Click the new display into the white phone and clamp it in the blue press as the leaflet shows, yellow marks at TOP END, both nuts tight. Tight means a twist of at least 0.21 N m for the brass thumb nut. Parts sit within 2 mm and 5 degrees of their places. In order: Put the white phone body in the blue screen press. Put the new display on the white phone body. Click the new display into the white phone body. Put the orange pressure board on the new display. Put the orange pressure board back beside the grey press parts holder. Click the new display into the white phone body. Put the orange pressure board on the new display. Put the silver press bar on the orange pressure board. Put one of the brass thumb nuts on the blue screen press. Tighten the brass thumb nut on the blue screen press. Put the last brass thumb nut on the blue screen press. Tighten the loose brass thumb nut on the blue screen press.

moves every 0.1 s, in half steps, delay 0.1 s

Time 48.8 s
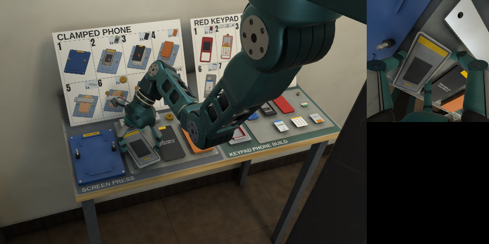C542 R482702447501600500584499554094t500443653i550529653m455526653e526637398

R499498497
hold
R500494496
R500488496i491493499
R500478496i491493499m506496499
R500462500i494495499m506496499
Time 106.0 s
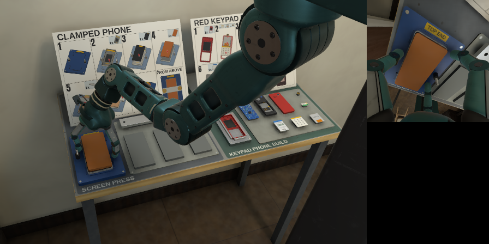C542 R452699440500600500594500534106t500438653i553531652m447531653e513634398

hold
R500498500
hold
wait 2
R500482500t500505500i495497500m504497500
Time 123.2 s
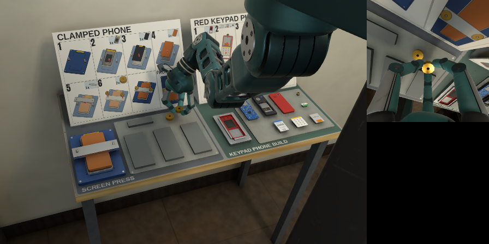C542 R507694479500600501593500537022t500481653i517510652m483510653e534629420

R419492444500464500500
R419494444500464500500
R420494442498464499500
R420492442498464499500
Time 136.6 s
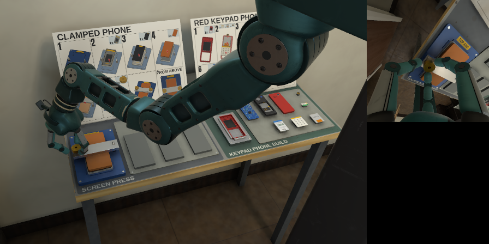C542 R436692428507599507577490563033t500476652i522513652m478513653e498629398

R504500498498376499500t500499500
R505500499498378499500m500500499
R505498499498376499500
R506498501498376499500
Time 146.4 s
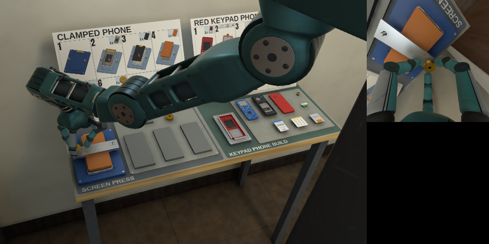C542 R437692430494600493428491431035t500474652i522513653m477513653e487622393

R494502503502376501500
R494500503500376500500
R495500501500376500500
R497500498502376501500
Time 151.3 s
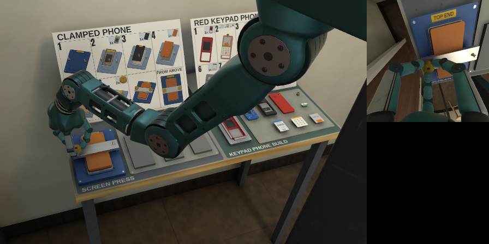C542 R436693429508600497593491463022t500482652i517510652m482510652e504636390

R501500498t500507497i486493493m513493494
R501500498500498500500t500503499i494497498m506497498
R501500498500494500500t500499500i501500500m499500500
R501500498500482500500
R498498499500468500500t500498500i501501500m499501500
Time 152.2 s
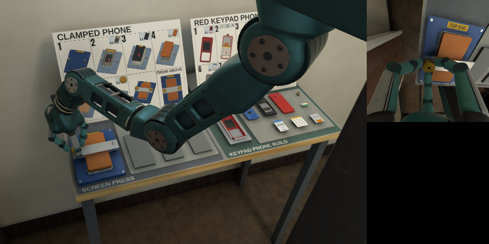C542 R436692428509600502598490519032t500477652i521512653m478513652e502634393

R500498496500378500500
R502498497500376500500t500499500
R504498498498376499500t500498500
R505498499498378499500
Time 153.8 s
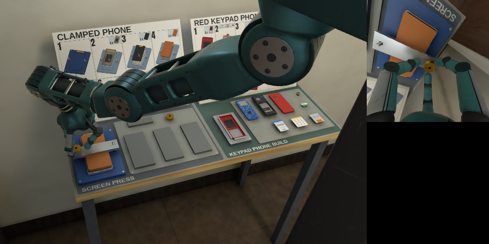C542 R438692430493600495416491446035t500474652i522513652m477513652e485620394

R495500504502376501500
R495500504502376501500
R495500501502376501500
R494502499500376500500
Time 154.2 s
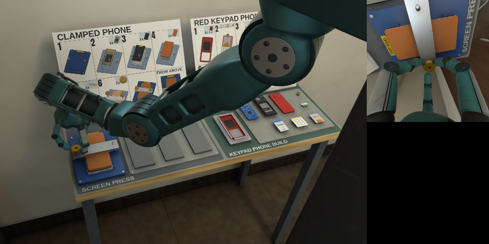C542 R437692430499600491488491401035t500474652i522513652m477513652e495630389

R495502497500376500500
R495502497500378500500
R499502497501400503500
R503504495501432503500
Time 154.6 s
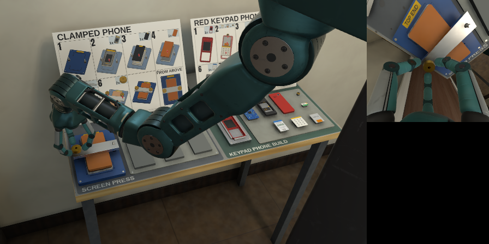C542 R436692430507600494565491424035t500474652i522513652m477513652e502635388

R505504496499462502500
hold
R500500500
hold
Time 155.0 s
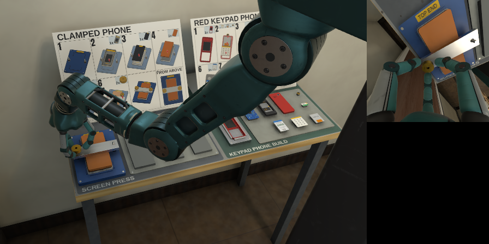C542 R436693429507600495577491436035t500474652i522513652m477513652e504636388

Rm501499500
R500500500500502500500t500504500i496498500m504497500
R500502500500504500500
R500502500500508500500t500504500m504497500
R500500500500510500500t500504500i496498500m505497500
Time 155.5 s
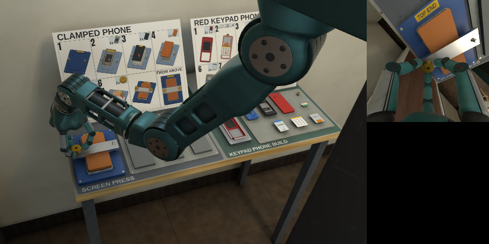C542 R437693429507600495575491434027t500478652i519511652m481511653e503636388

R500498500500516500500t500504500i496498500
R499498502500524500500t500499500i499500500m501499499
R498500503500542500500t500503499i495497498m506497497
R500500504500562500500t500506497i491495495m510494494
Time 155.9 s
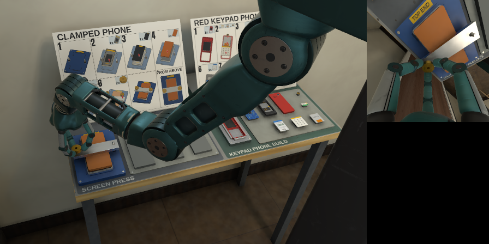C542 R436693429506600493561491422025t500479652i518511653m482510653e502636388

R501498505500588500500t500507497i490494495m511493495
R502498508500610500500t500507497i489494495m512493494
R503496506503622499500t500507497i488493494m514492493
R504496505503624499500m515491492
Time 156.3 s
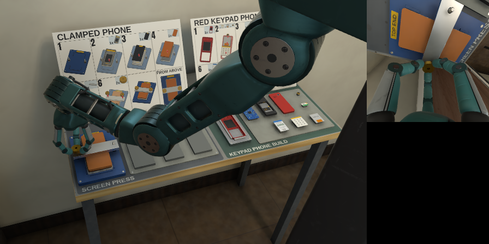C542 R437693429499600491494491401022t500482651i517510652m482510653e496631389

R505496503501626498500t500507497i487493493
R506496501500626500500
R507496500500626500500
R507496500500626500500
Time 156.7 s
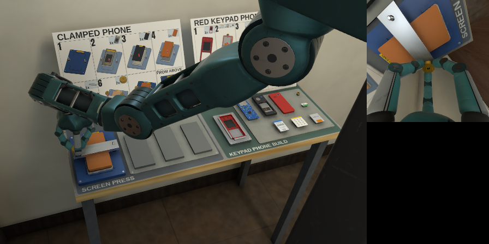C542 R437693429492600496419491441022t500482651i517510652m483510652e486622393

R506496497498628499500
R505496496498628499500
R506496494498624499500e465420549
R504496493497618501500e482442543
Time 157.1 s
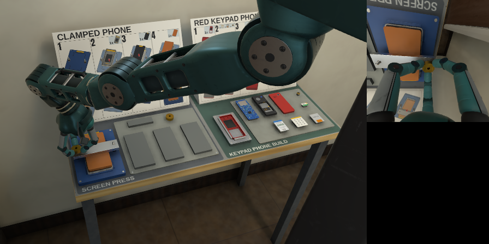C542 R437693429491600503402491515022t500482651i517510652m483510652e480611399

R502496492497618501500e510492527
R500496493497622501500e538544511
R500498493496626502500
R497498494498626503500
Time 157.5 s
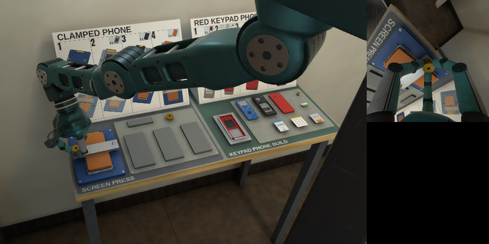C542 R437693428497599510457490590022t500482651i517510652m483510652e484612404

R494498494498626503500
R494496494498626503500
R493496496498626503500
R492498498500626504500
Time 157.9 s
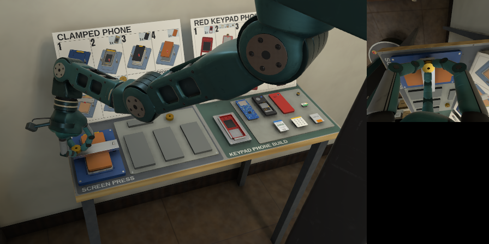C542 R437693428506599509543489590022t500482651i517510652m483510652e494624401

R491496499500626504500
R493496500501626505500i487494494m515492492
R494498503502626504500i487494494m515492492
R495498504502626504500i487494494m515492492
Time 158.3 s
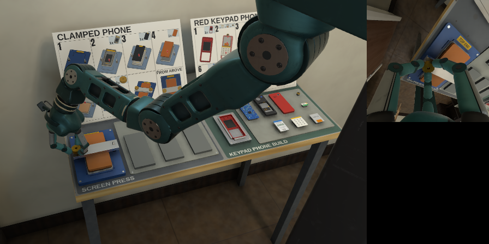C542 R436693429511599502597489523022t500482651i517510652m483510652e502633394

R498498503502608504500i487494494m515492492
R502498501502578504500i487494494m515493492
R503498499502546504500i487494494m515493492
Rt500506498i489495495m513494494
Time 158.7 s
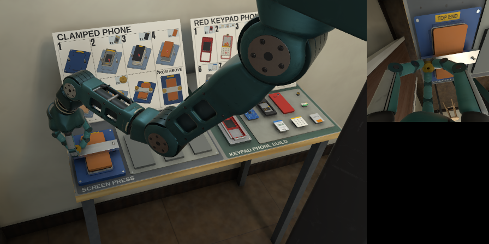C542 R436693429508600497593491465022t500481651i517510652m483510652e504636390

Rt500504498i491497496m511495495
Ri491497496m511495495
R500500500i491497496m511495495
Rt500505498i491497496m511495495
Ri491497496m511495495
Rt500502499i495498498m505498498
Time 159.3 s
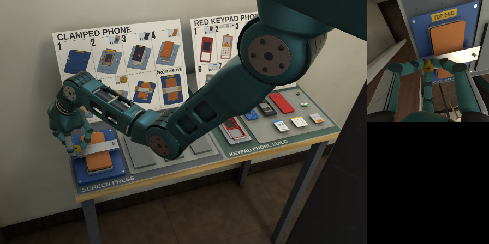C542 R436693429508600497593492464022t500481651i517510652m483510652e505636389

R500498500500496500500t500499500i499500500m501500500
R500498500499484497500i501500500m499500500
R498498499499472497500t500498500i501501500m499501500
R496498500499452497500t500498500i502501500m498501500
R497496498499428497500t500497500i502501500m498501500
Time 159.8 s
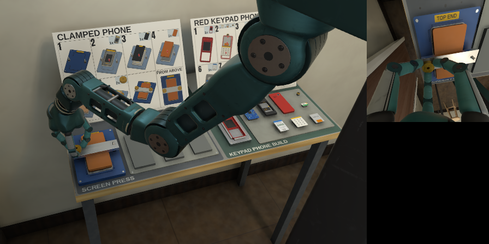C542 R436693429510600498597490477027t500479652i519511652m481511653e504635391

R495496497500406496500t500497500i503502499m497502499
R498496496500396496500
R500498496499392497500i502501500m497502500
R502500497498390499500t500498500
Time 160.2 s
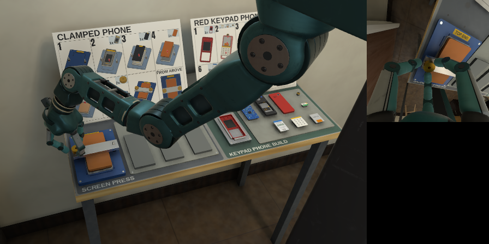C542 R436692428511599506590487542033t500476652i522513652m479512652e499631396

R502500497498388499500t500498501
R504498498500390500500
R504498498500390500500
R504500500498390499500
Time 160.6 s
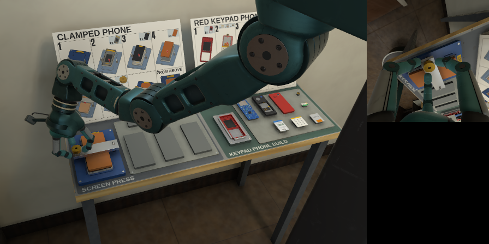C542 R436692428504599513534487593036t500474653i523513652m477513652e493624400

R504500500499390497500
R504498500498390499500
R503498502498390499500
R502500504500392500500
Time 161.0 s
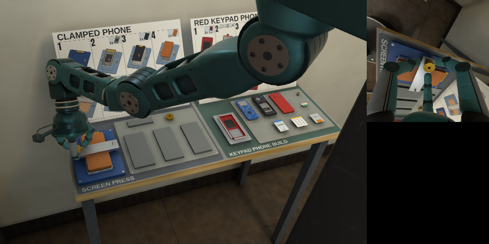C542 R437692428494599511457487590036t500474653i523513652m477513652e486616403

R501502503501406498500
R498502503501428498500
R495502504501456498500
hold
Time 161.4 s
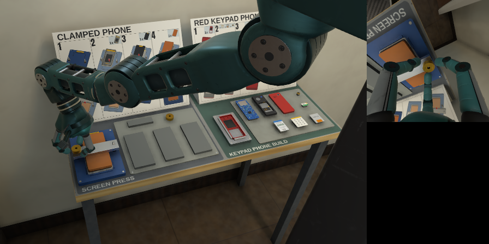C542 R437693429489599507414488549036t500474653i523513652m477513652e481610402

R500500500500496500500
hold
hold
Rt500499500
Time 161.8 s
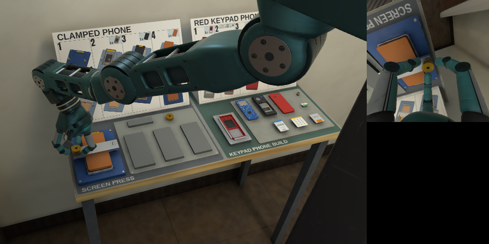C542 R437693429489599506412488546036t500474653i523513652m477513652e481610402

R498500499500502500500t500505500i496498500m504498500
R497502501500504500500
R497502501500506500500t500505500i496498500m504497500
R500500500500510500500t500505500i496498500m505497500
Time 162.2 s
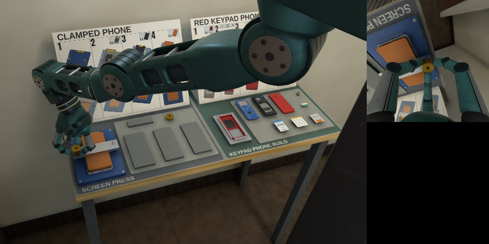C542 R437693429490599506413488548028t500478653i519511652m480511653e480608403

R500500500500516500500t500499500i496498500
R500500500500522500500t500499500i496498500m505497500
R499500497500538500500t500507497i493496496m508496496
R502500497500562500500t500520491i480488488m521488487
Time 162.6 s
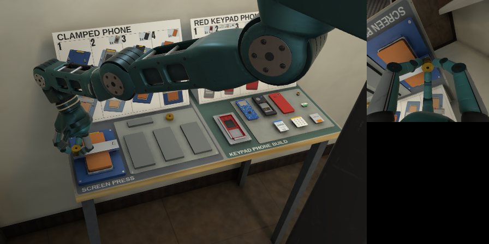C542 R437693429491599508422488562025t500478653i517510653m482510653e481609403

R502500497499578502500t500530483i469482476m533481474
R499500497499584502500t500531482i466480473m536479471
R499498497497584501500t500529482m536479471
R497498498494584499500t500528483
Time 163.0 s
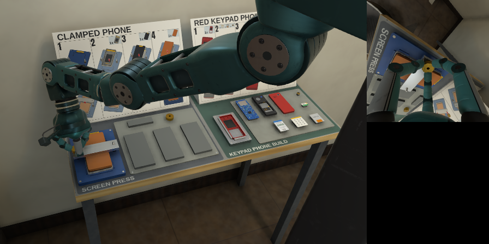C542 R437693429497599511469488594021t500482651i516509652m483510652e486615403

R497498501491584499500
R497498501492584502500
R497498501494584503500
R497498501494584503500
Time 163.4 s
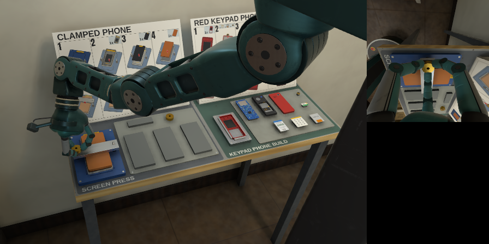C542 R437693429502600506528494596020t500482651i516509652m483510652e492621403

R497498501495586504500
R497498501498584503500
R496498500502584501500
R496498500502584501500
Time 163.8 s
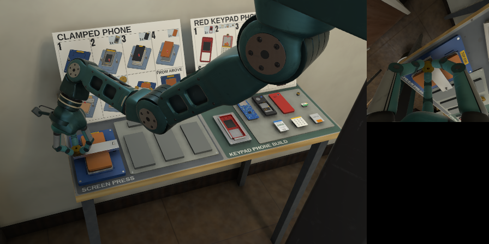C542 R436693429504600502577496563020t500483651i516509651m483510652e500630399

R496498500502586501500
R497498501502586501500
R497498501502586501500
R497498501502584501500t500526484i466481473
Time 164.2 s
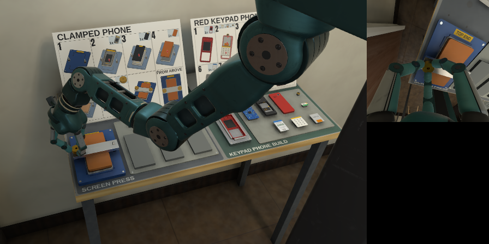C542 R436693429504600500600496508020t500483651i516509652m483510652e505636392

R499500502502576501500
R500500500502562501500
R500500500502542501500
R500500500
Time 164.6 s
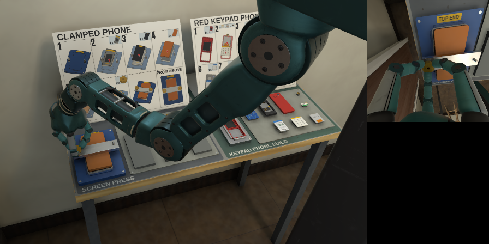C542 R436693429503600498594497466020t500483651i516509652m483510652e507638389

R500500500503508499500
hold
hold
hold
